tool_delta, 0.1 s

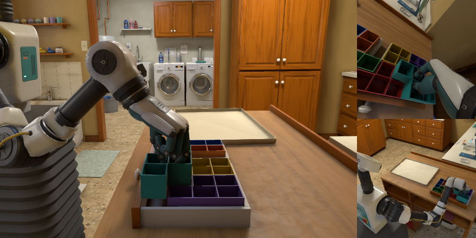R -22 222 517, -2 100 3, 97 2 -22, 0, tips 15 40 124, 25 49 125, 9 53 125, -9 40 62, -20 38 55. Base. Camera 314, 0 25 97, 100 1 0

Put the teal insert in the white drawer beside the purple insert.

R497502503t504531485i494486493m496486492r500500501l500500500 B500500500
